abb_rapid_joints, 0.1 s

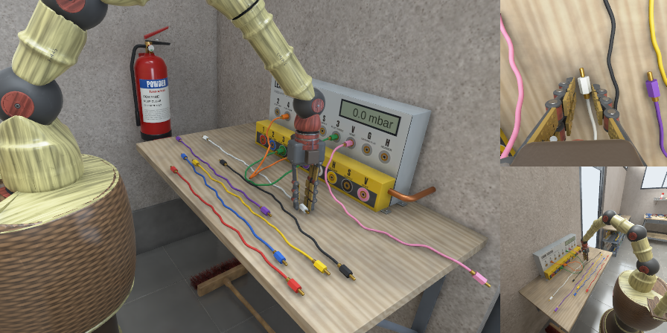R joints 33 33 28 79 -11 40 98, 548 -372 23, -6 -10 -99, -85 53 0, 26. Torso joints 252. Base. Camera -184 -795 527, 69 58 -43, 66 -75 4
MoveAbsJ [32.8,32.6,28.5,79.3,-10.6,39.7,97.6], vmax, fine, tool0;
g_MoveTo 26.2;
Set_torso [252.3];
Set_base [0.0,0.0,0.0];

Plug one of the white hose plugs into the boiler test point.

MoveAbsJ [32.4,32.7,28.5,79.2,-10.5,40.0,97.9], vmax, fine, tool0;
Set_base [-0.1,0.0,0.0];
